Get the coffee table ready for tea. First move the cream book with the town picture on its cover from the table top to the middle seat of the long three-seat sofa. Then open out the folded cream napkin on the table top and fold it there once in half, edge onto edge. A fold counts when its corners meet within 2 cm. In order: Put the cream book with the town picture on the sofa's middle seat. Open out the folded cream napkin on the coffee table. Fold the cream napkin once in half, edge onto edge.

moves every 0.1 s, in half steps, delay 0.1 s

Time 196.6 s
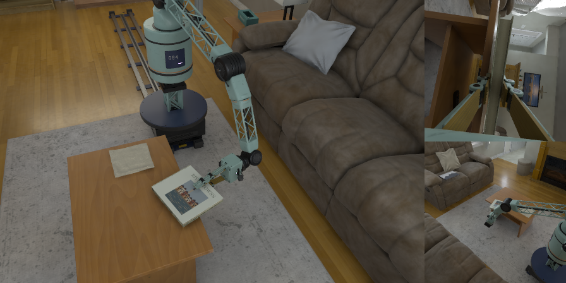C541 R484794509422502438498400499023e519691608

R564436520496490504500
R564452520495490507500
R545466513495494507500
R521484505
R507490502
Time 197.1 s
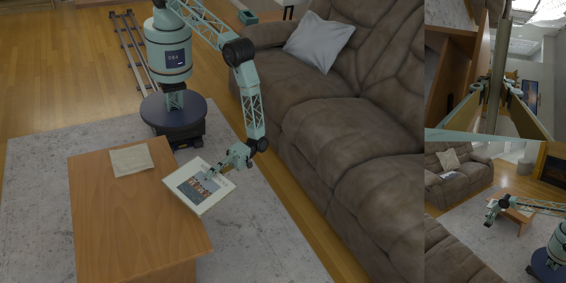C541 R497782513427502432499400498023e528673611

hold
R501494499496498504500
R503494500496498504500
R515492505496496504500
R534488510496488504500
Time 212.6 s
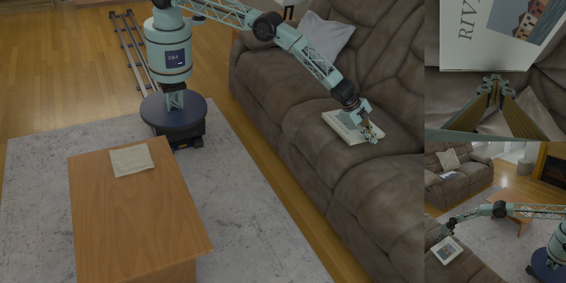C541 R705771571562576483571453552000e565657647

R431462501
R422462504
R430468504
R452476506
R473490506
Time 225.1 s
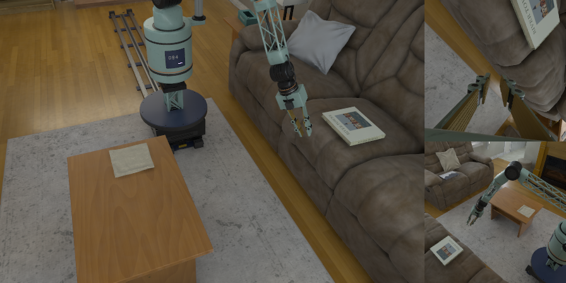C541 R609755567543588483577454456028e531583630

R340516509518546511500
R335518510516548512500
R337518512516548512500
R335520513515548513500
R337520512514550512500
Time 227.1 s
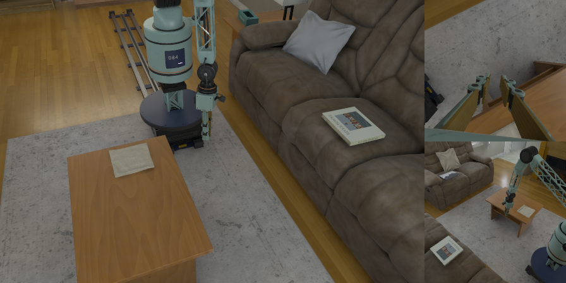C541 R488765570498599487471487405028e482566610

R353512502509554510500
R357512501508554509500
R358510500508554509500
R358510500507554507500
R361512500508554506500
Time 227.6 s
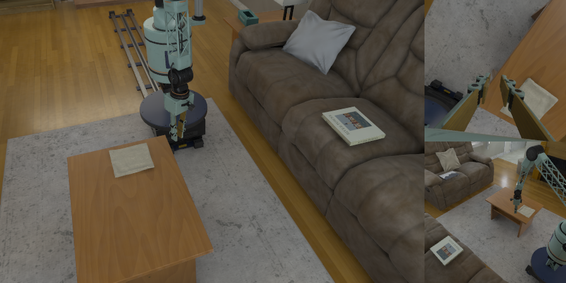C541 R451768571490599498431492428028e458569601

R363514499507554505500
R367518497506554503500
R367522500506554503500
R367524500506554503500
R370526497504552502500
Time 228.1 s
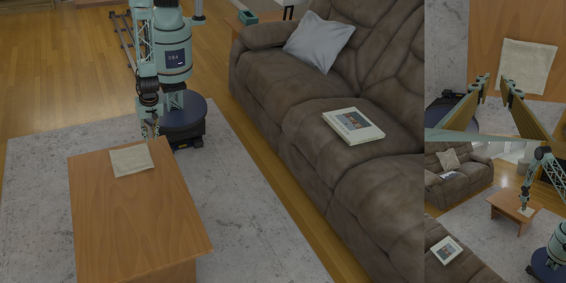C541 R416772572491599509405495468028e428574596

R370530497503552500500
R371534499503552500500
R371538499501554499500
R374542499500552497500
R385540499500548497500
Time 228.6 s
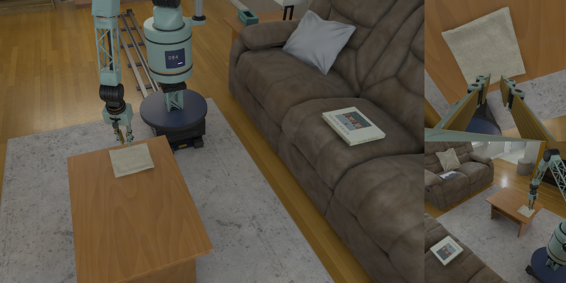C541 R383781572500599516401498516028e396584595

R408534498499538499500
R436522499497526500500
R469510499
R492502500
hold
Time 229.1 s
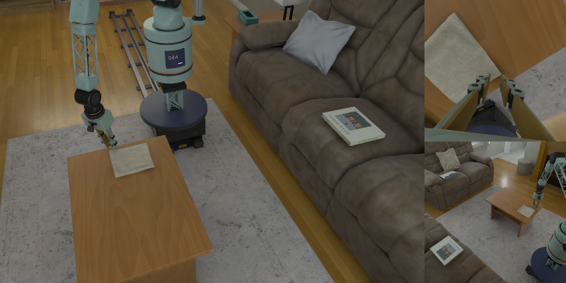C541 R366787572508599515408501540028e375593598

R501500501500500503500
hold
hold
R500510500
R501518501
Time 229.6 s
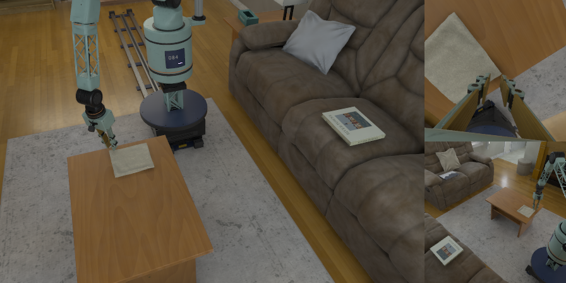C541 R366787572506599514408500540028e376593598

R500530503
R500532503
R500530503
R500520503
R499512501
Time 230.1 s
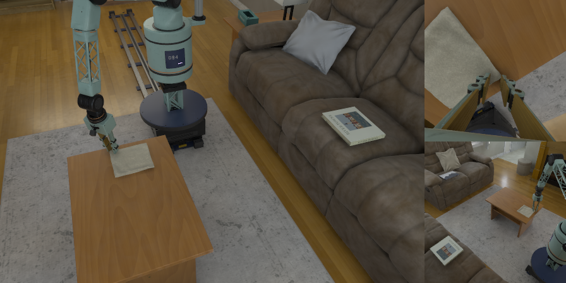C541 R366794573506599515408500540028e375599596

R500506500
hold
hold
R500504500501500501490
R500504500501500501490
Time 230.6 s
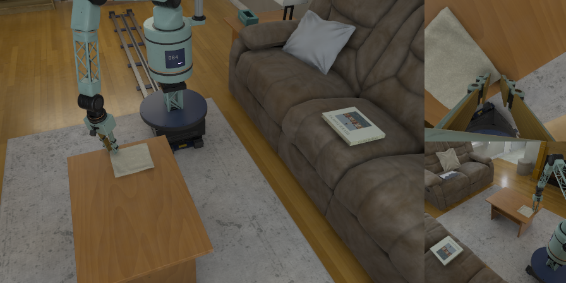C541 R366794573506599514408500540028e375599596

R500504500501500501490
R499502501500500500490
R499502501500500500491
R500502500500500500492
R501502499500500500495
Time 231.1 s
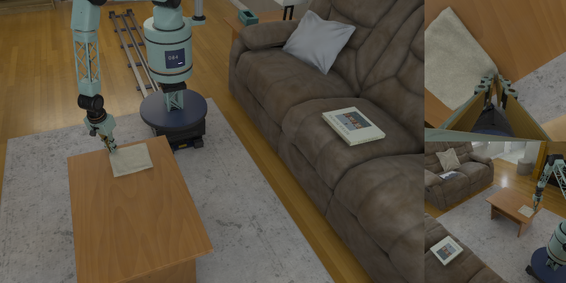C541 R366795573506599514408500540008e375599596

R500500500
hold
hold
hold
hold
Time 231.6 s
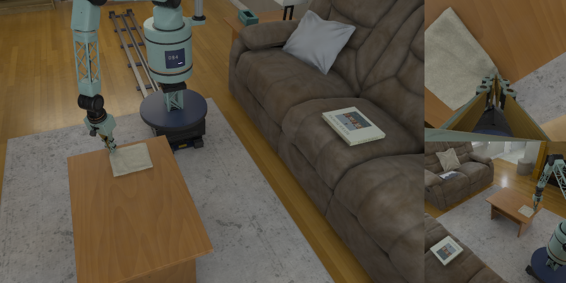C541 R366795573506599514408500540001e375599596

R500490500
R500482500
R500474500
R501478501
R500484500
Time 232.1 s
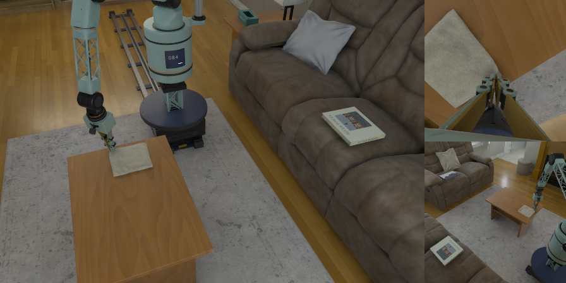C541 R366791573506599514408500540001e375597597

hold
hold
hold
R506486500
R514468501501504501500
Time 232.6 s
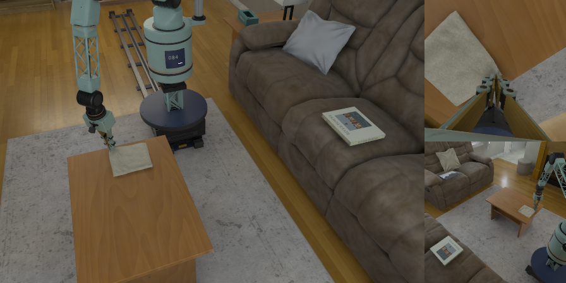C541 R366790573506599514408500540001e375595597

R526442493503514503500
R536428483503524503500
R545420467503532503500
R552424450504534504500
R554436434504534504500
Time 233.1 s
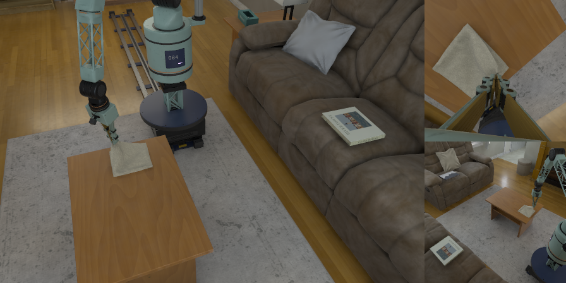C541 R375773568506599514417497556001e383583600

R553446424504534504500
R550460416503534503500
R550470410503534503500
R548482404503534503500
R547492403501534504500
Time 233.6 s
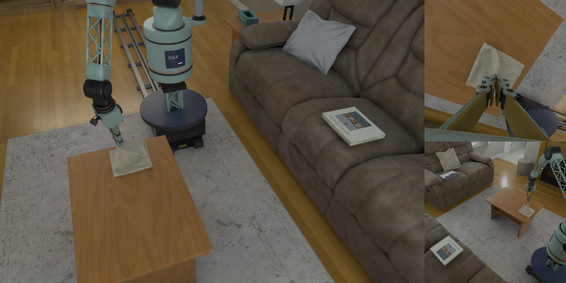C541 R388761548505599516438491578001e397579598

R542504401500534503500
R540510398498534504500
R535522400498534504500
R533530399498534504500
R524542402498534504500
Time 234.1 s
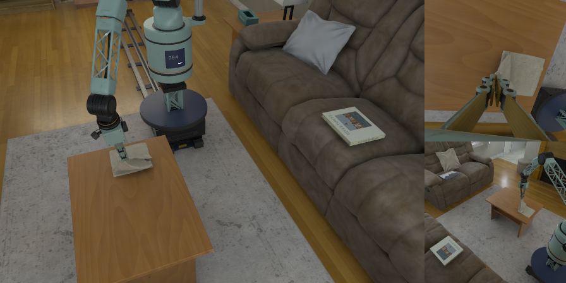C541 R398763522506598517464486592001e406593590

R521552405498534504500
R515562410498534504500
R509570415497534506500
R499576425496532504500
R492578432496532504500
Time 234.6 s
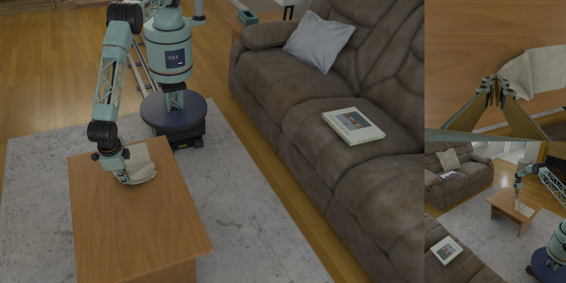C541 R402776499506598519494482598001e410623581

R483576443496528504500
R479570451496526504500
R479558465496520504500
R481544474496514501500
R488526487496506501500
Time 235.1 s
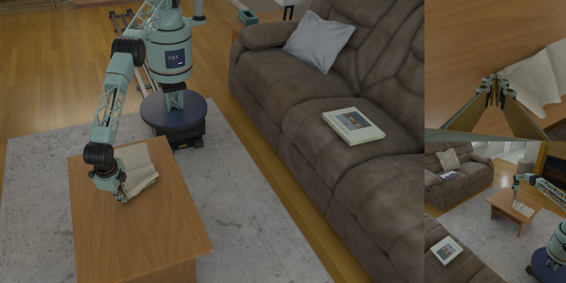C541 R398792487507598518516481597001e408659579

R492512494
hold
hold
hold
hold
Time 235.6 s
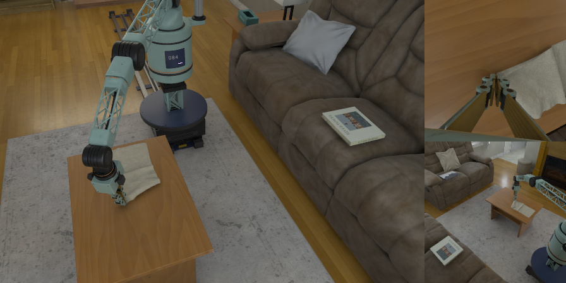C541 R397794486507598516518483597001e407664579

hold
R499502499
hold
hold
hold
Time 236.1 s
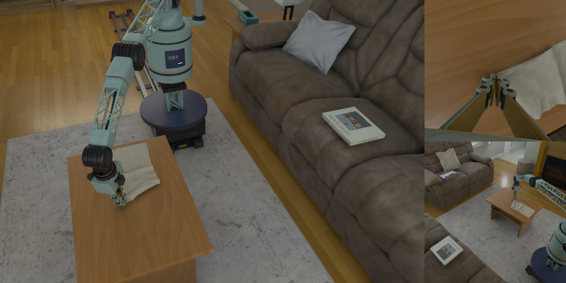C541 R397795486507598516518483597001e407664579

R501498499500502500523
R501496499
R500496500500500500500
R500494500
R499482499
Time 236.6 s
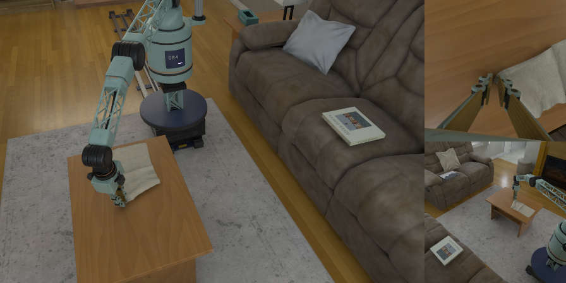C541 R397794486507598516518483597023e407663579

R497466500501500501500
R499456520503500506500
R504460545505502512500
R508472568506504516500
R508486577505504520500
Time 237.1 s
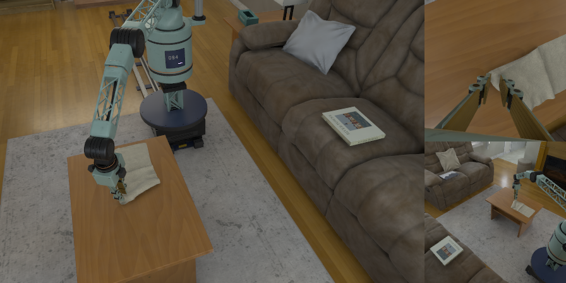C541 R397786492502598518520482596025e409648579

R508492582505502523500
R509492590502500523500
R510494597501500521500
R511492604496498520500
R513492605494498517500
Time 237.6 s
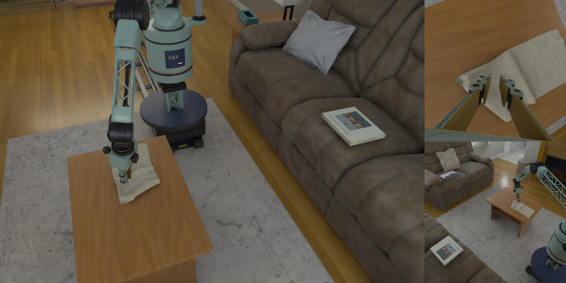C541 R399784514485598516524487596025e418619581

R511492609492498512500
R511494612493498507500
R512494614493498501500
R511494615493500495500
R511494615493502490500
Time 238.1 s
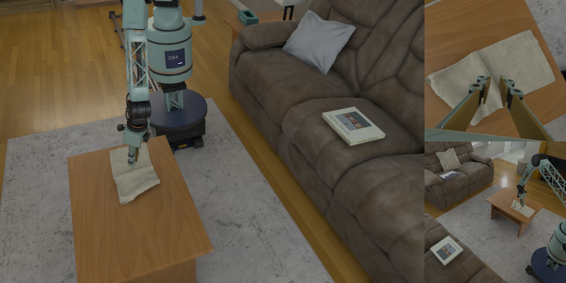C541 R403783542478597505522500598025e424595587

R509494614492506486500
R511496612492510480500
R510500608494512476500
R507510605497514473500
R506524601498518472500
